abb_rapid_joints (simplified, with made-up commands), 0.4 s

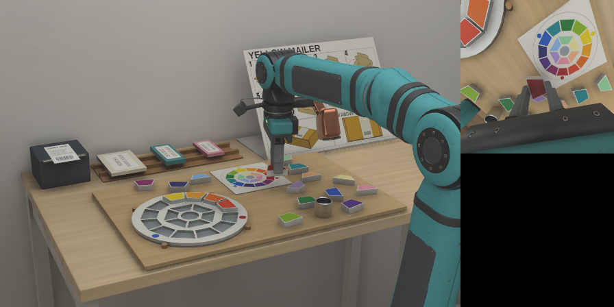R joints -21 -14 110 0 84 110, 479 162 74, 0 -1 -100, 100 2 0, 31. Camera -981 401 667, 93 -8 -36, -9 -100 0
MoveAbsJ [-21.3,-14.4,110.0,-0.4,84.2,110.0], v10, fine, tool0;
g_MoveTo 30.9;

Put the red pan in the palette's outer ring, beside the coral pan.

MoveAbsJ [-37.7,-19.3,114.2,0.2,84.8,72.6], v300, fine, tool0;
g_MoveTo 0.0;
